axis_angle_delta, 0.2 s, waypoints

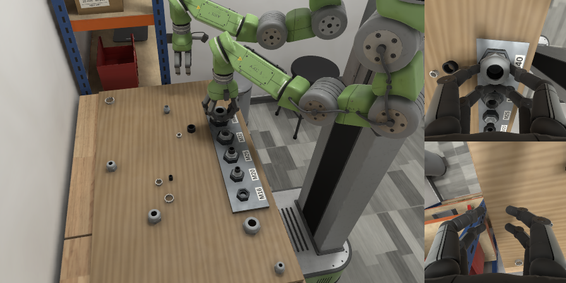R 438 -338 98, 0 -1 -100, 19 98 0, 37, tips 19 -26 147, 18 27 146, -18 26 146, -18 -26 147. L 347 -95 62, 0 -1 -100, -100 -6 0, 44, tips 18 29 146, 18 -31 146, -18 -7 140, -18 7 140. Base. Camera 547 740 832, -14 -68 -72, -98 19 1

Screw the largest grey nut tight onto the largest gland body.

right position: 0.0 0.0 0.0; thumb: 0.0 0.0 0.0; index: 0.0 0.0 0.0; middle: 0.0 0.0 0.0; ring: 0.0 0.0 0.0
left position: 1.0 -0.2 -0.2; rotation: 0.01 0.00 -1.00 30.5; gripper: 2.9; thumb: 0.0 -1.8 -0.5; index: 0.0 2.7 -0.8; middle: 0.0 0.1 0.0; ring: 0.0 -0.1 0.0
base: 0.0 0.0 0.0
